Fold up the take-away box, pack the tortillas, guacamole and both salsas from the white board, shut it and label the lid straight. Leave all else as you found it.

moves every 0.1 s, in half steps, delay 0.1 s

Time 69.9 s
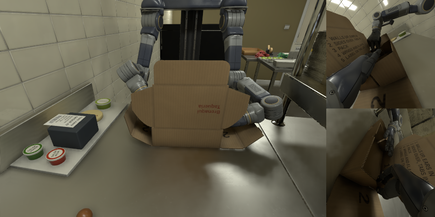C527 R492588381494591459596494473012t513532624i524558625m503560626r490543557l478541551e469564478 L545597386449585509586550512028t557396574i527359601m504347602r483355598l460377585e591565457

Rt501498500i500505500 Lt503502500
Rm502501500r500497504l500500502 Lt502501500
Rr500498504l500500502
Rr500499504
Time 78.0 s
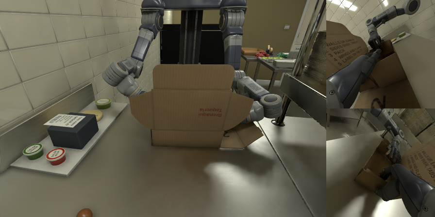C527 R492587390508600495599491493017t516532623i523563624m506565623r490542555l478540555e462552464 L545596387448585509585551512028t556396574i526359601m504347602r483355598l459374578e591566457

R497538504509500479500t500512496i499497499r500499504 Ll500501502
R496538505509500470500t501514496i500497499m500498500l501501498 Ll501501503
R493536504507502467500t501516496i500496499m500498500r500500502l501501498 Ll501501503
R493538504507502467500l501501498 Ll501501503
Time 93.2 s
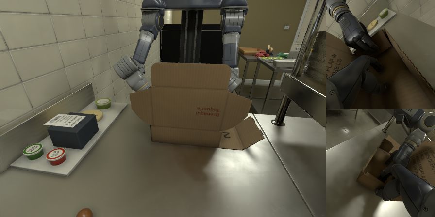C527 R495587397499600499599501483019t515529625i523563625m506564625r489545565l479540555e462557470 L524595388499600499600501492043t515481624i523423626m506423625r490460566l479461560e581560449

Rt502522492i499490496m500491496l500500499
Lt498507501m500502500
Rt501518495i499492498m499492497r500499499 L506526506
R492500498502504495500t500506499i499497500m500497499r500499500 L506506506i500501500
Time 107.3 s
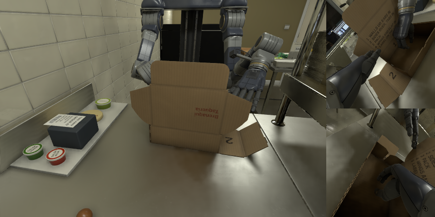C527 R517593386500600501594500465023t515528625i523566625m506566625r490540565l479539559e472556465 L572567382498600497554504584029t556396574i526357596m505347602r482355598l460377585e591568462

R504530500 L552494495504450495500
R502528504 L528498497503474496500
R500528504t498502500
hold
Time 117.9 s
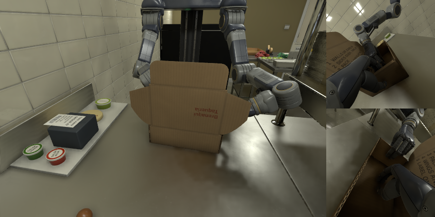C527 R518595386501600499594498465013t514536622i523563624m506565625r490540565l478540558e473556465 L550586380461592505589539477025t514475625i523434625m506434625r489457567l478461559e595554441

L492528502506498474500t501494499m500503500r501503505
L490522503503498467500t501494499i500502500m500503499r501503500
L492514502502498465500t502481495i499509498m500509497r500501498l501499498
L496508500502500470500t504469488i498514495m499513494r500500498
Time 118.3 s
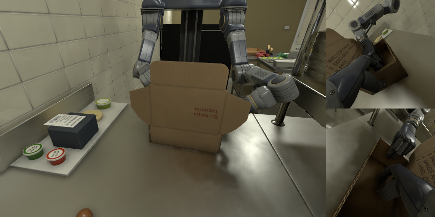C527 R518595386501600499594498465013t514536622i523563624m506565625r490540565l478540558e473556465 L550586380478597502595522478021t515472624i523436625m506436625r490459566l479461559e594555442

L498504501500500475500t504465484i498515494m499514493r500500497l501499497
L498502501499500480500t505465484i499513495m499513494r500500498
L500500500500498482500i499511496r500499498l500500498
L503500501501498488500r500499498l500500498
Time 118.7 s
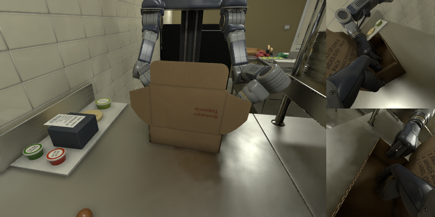C527 R518595385501600500594499465014t515535623i523563624m506565625r490540565l478540558e473556464 L551587380495600500597505478008t515467623i523444623m505443622r490458561l479460556e593554441

L503498501501500493500t505466484i498510497m500510496r500499498l500500498
Lt505466484m500509497r500499498l500499498
L502496499i498510496m500510496r500500498l500499498
Li498511496m500511496r500500498l500499498
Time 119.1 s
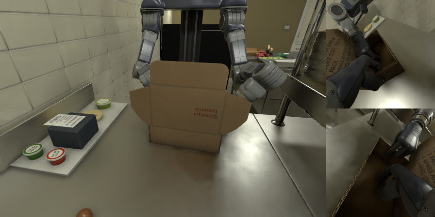C527 R518595385501600500594499465014t515535623i524563624m506565625r490540565l478540558e473556465 L551587380500600500597500477004t515463623i523445623m506444623r490456559l479460553e593554441

Lt504468484i498512495m499512495l500499498
Lr500501498
hold
Lt504469485
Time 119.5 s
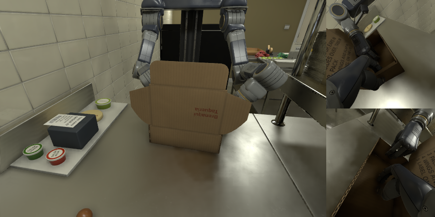C527 R518595385501600499594499465014t515535623i524563624m506565625r490540565l478540558e473556465 L552587380500600501597500478003t514463623i522445623m505444623r490456557l478459551e593554441

L500506500500498504500t504473488i499510497m501510496
L502516499501498511500t503476489i500508497m501508496
L503526501504500512500t503477490i500507497m500507497
L504534500506500511500t502478491i500505498m499506498
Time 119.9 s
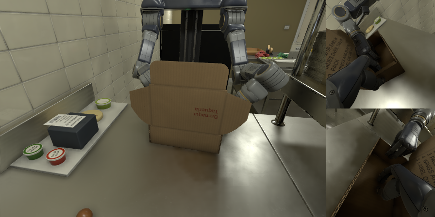C527 R518595386501600499594498465014t515535623i523563624m506565625r490540565l478540558e473556465 L551587380494600500597506478004t514464624i523446624m506445623r490456556l478458551e594554442

L506540499506498511500t503479492i499505498
L506542499506498508500t503479492
L506544499509498504500t502480493m500505498
Li499504499
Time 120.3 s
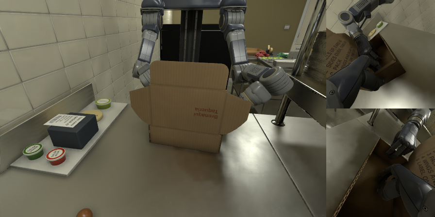C527 R518595386502600499594498465015t515535623i523564625m506566625r490540565l478540558e473556465 L551587380487599500596513477004t515465624i523446623m505445623r490455557l478458551e594554441

hold
Lt502480493
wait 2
L503544501t501488496i500503499m500503499r500501499
L503546501t500498500i500501500m500501500r500500501
L501546502t500501500i500499500m500499500
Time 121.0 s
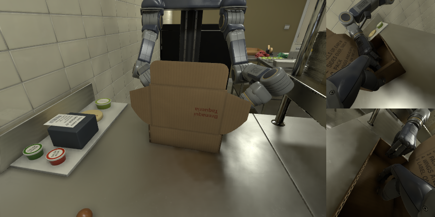C527 R518595386501600499594498465015t514535623i523564625m506566625r490540565l478540558e473556465 L551587380486599500596513477005t515465624i523446624m506445623r490455557l478458551e594554442

L501546502t500502500i500497500m500497500
L501544502r500500501
hold
hold
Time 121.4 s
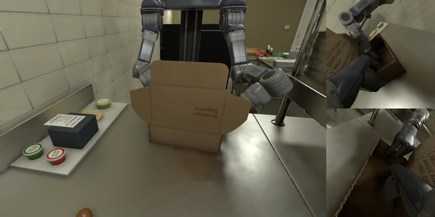C527 R518595386501600499594498465015t514535623i523564625m506566625r490540565l478540558e473556465 L551588380485599499596514477012t515470624i523443624m506442623r490456556l478458551e594555442

Lt500498499
L503538501t500501499i500497500m500496500r500500502l500500501
L501528502i500495501m500494501r500503505l500501504
L499514503t500501500i500494501r500504508l500501503
L499500503i501495501m500496501r500502509l501502505
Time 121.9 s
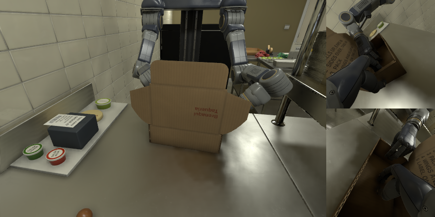C527 R518595386501600499594499465015t515534623i523564625m506565625r490540565l478540558e473556464 L551587380486599500597514478018t515471624i523438625m506437624r490458558l478459554e594555442

L498490501t500501501m500498501r500503510l501500503
L496492502r500500511l500500503
L496496502r500500505l500500502
Lr500499500
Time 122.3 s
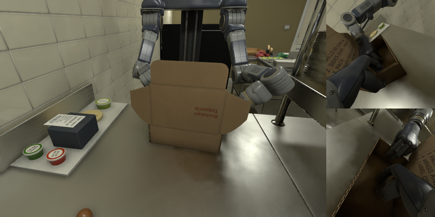C527 R518595385501600500594499465016t516534623i524564625m506565625r490540565l478540558e473556464 L550586380486599503597514479022t515472624i524435625m506435625r490460569l478460558e594554441

Lr500500499
L500502500r500500498l501500501
Lr500500498
R495510507 L502486499t500508500i500491500m500491500
R493480508e490494498 L504462500t500517500i500483500m500483500l500501501
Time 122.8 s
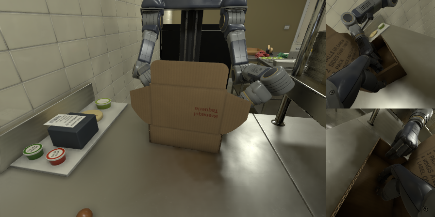C527 R518595386501600500594499465017t516533623i523564625m506565625r490540565l478540558e473556465 L551585380486599504597514479025t515473625i524433625m506433625r490460567l479460559e594554441

R494442506e485486490 L509440500498492501500t500523500i500476500m500477500
R495406503t500497500i500501500r500500502l500500501e487478480 L512426505498478501500m500483500
R484400513500508500500t500491500i500508500m501507500e485480485 L516434509499462503500e515514519
R466404521500520500500t500483500i500516500m501516500 L518456508499446503500
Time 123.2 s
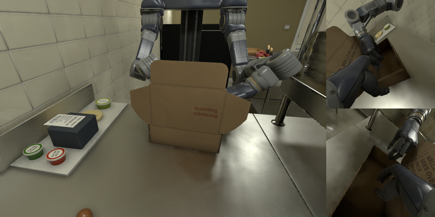C527 R516578387501600500593500463026t515527624i524567625m506568626r490540566l478539559e470553462 L553571380485599501599515495070t515495625i524410625m506411625r490460567l479461560e596555443

R444426530500536500500t500477500i500523500m500523500 L516474509500438504500
R423452539500550500500t500474500i500523500m500526500 L515480508498436505500
R411472545502558499500t500476499i500522500m500524499 L514480506497436504500
R409482551503560501500t500483498m500516499 L517480507497436504500
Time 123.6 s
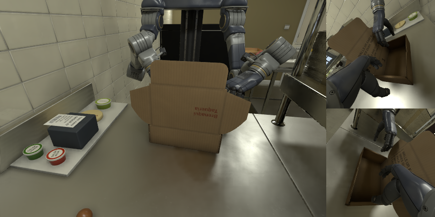C527 R500566394501600500574499433085t515497625i524596626m506598626r490540566l478540559e464558471 L557565381484598492589518541072t515497625i524410625m506410625r490460566l479461560e595564454

R412490556501562502500 L523482508495438507500
R414498560501562502500i500503499 L532482508493438508500
R415502561501560502500t500499500 L544480506490440510500
R415504561503560501500 L559482505482448514500
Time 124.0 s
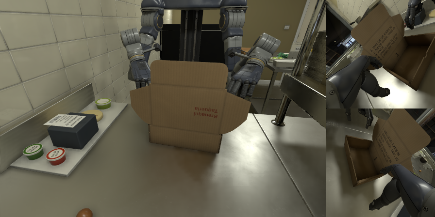C527 R481565406501600500536500407096t515488623i524603625m506605625r490540566l478540559e465566485 L564561381484596479559526576072t515496625i524410625m506410625r490460566l479461560e593570467

R415504561503560501500 L565486504481458515500
R415504561501560502500 L558488503482468512500
R417504560501562502500 L539492502486478508500
R415506561503562501500 L517498502
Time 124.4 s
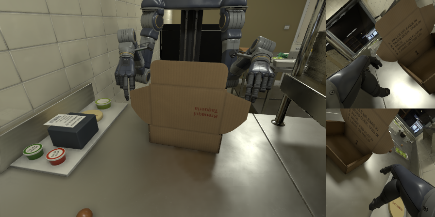C527 R462565419501600500489500401096t515488623i524603625m506605625r490540566l478540559e470571496 L576558381483591462535542584072t515496625i524410625m506410625r490460566l479461560e592573479

R415506561503560501500
R414504560501560502500
R414506560501558502500
R417512560503552501500
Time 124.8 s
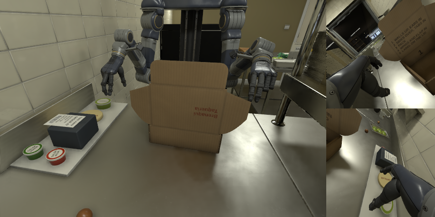C527 R442566432501600500446500416096t515488623i524603625m506605625r490540566l478540559e473573502 L576558381484591461535542584072t515496625i524410625m506410625r490460566l479461560e592573479

R424518557503540501500
R434522547501526502500
R449524536501514502500 L501498502
R460522528501506502500
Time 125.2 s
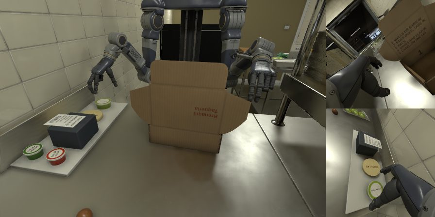C527 R428571442501600500429501430096t515489623i524603625m506605625r490540566l478540559e476573506 L576558381484591461535542584072t515496625i524410625m506410625r490460566l479461560e592573479

R475516518
R491508509
hold
hold
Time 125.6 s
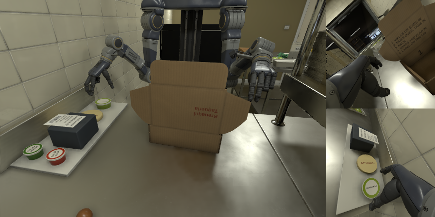C527 R424573444500600501428501430096t515489623i524603625m506605625r490540566l478540559e478574507 L576558381484591461535542584072t515496625i524410625m506410625r490460566l479461560e592573479

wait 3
R502498499
L500500504
hold
hold
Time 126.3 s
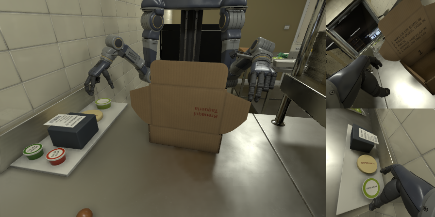C527 R424573444500600501428501430096t515489623i524603625m506605625r490540566l478540559e477574507 L576558382484591461535542584072t515496625i524410625m506410625r490460566l479461560e592573480

hold
R496522502
R494548501498498501500
R496564500
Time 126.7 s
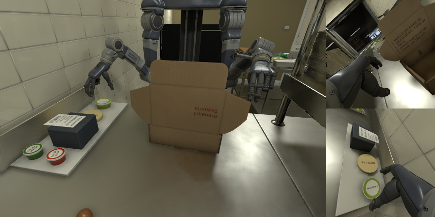C527 R423578444500600500429500430096t515489623i524603625m506605625r490540566l478540559e481574509 L576558382484591461535542584072t515496625i524410625m506410625r490460566l479461560e592573480

R500566500
R501556502
R502542504
R501522502
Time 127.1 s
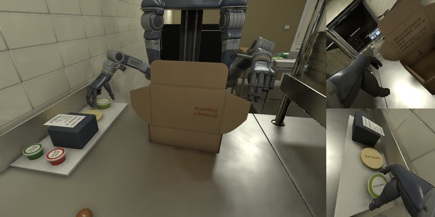C527 R423591444500600500429500430096t515489623i524603625m506605625r490540566l478540559e487574514 L576558382484591461535542584072t515496625i524410625m506410625r490460566l479461560e592573480

hold
hold
Rt500504501i500497500m500495500
Ri500496500m500494500
Ri500498500m500494500
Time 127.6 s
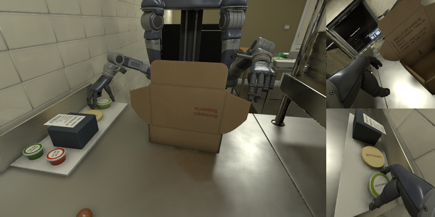C527 R423591444500600500429500430096t515491624i523600626m506603625r490540566l478540559e488574514 L576558382484591461535542584072t515496625i524410625m506410625r490460566l479461560e592573480

Rt500506500i500504498m500494500
Ri500508498m500494500
Rt500505500m500494500
Rt500505500m500495500
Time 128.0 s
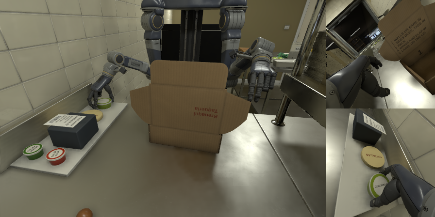C527 R423591444500600500429500430086t515497624i523601626m506594625r490540566l478540559e488574514 L576558382484591461535542584072t515496625i524410625m506410625r490460566l479461560e592573480

Rt500506500m500495500
Rm500495500
Rt500505500m500495500
Rt500501500m500495500
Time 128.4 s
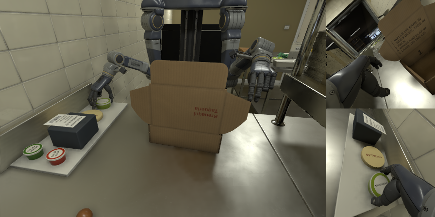C527 R423591444500600500429500430078t515503624i523603625m506589625r490540566l478540559e488574514 L576558382484591461535542584072t515496625i524410625m506410625r490460566l479461560e592573480

Rt500504500i500499500m500499500r500500499
Rt500509501i500497501m500497500r500500497l501500498
Rt500511501i500497501
Rt500509500i500498500m500495499r500500497l501500497
Rm500493500r500500497
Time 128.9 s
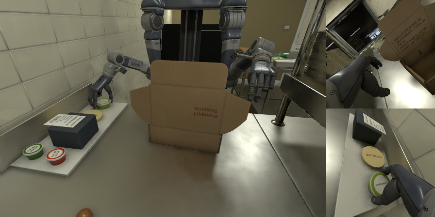C527 R423591444500600500429500430074t516506625i523600626m506590625r491540564l479540557e488574514 L576558382484591461535542584072t515496625i524410625m506410625r490460566l479461560e592573480

Rt499506500l500500498
Rt499505500r500500497l500500498
hold
R501496502m500493499r499500497l500501498
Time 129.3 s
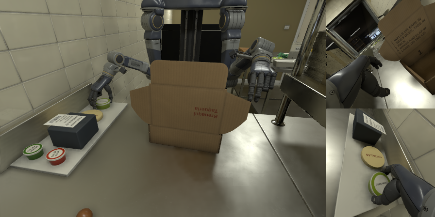C527 R423591444500600500429500430073t515506624i523598626m506590626r491540561l479540555e488574514 L576558382484591461535542584072t515496625i524410625m506410625r490460566l479461560e592573480

R501478502499496498500
R501456502500494500500r500501497l500501498
R501432502500490500500 L501498502
R506416499500486500500
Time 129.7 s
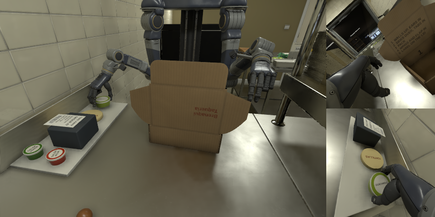C527 R423585444500600500431500427073t515506624i523598626m506590625r490541558l478541553e483574511 L576558382484591461535542584072t515496625i524410625m506410625r490460566l479461560e592573480

R525414487500480500500r499501499l500501499
R547426470500472500500e445492468
R570454453500468500500
R584482446500466500500r500502499
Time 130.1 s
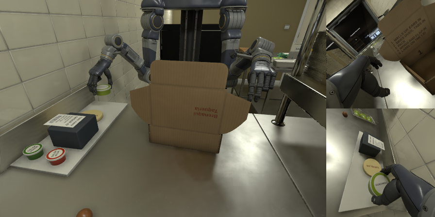C527 R430568439499600500445499416073t515506624i523598626m506590625r490542556l478542551e473573504 L576558381484591461535542584072t515496625i524410625m506410625r490460566l479461560e592573479

R593494441500466500500
R591498442499466498500
R591498442499466498500
R591498440500468500500
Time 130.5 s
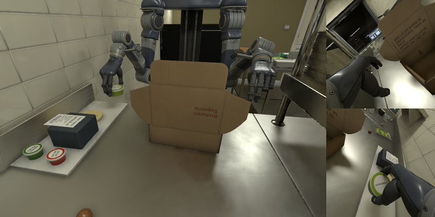C527 R451567426500600500469500405073t515506624i523598626m506590625r490543556l478542551e472572500 L576558381484591461535542584072t515496625i524410625m506410625r490460566l479461560e592573479

R589498441500468500500
R590498443499466498500
R591498442497466499500
R591498440497466499500
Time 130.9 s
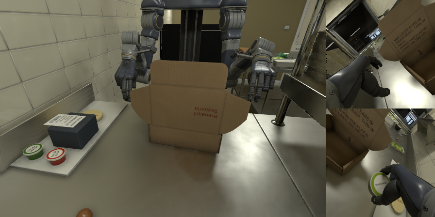C527 R471567413500600500494500400073t515506624i523598626m506590625r490543556l478542551e470570492 L576558381484591461535542584072t515496625i524410625m506410625r490460566l479461560e592573480

R591498440499466498500
R590498443500468500500
R590498443497468499500e492474443
R587500442497468499500
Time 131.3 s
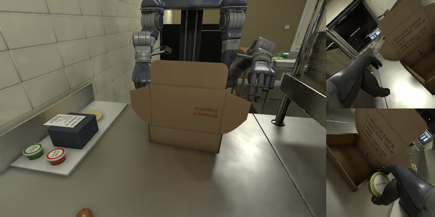C527 R492567399500600501520501402073t515506624i523598626m506590625r490543556l478542551e468565480 L576558381484591461535542584072t515496625i524410625m506410625r490460566l479461560e592573479

R577518450499470498500
R566540458499474498500
R537564476497486499500
R511580494
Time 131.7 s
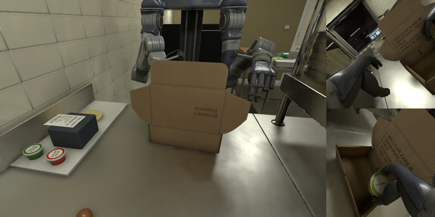C527 R508574389500600500540500408073t515506624i523598626m506590625r490543556l478542551e471562474 L576558381484591461535542584072t515496625i524410625m506410625r490460566l479461560e592573479

R497580504
R496566505
R496548502
R498534501t500505500m500495499
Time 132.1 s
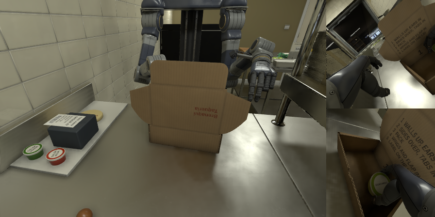C527 R508590389500600500540500408073t515506624i523598626m506590625r490543556l478542551e472566481 L576558382484591461535542584072t515496625i524410625m506410625r490460566l479461560e592573479

R499518503t500502500m500498500
R499504503t500499500i500501500m500501500
Rt500498500i500502500m500502500
Rt500496500i500504499m500503500
